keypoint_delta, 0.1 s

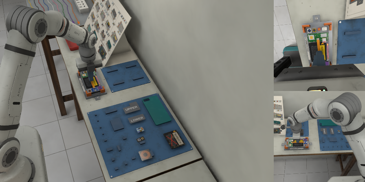R -203 922 995, 0 100 0, 93 0 38, 0. Camera 965, 1 71 70, 100 -2 0

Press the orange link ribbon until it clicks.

R500500500
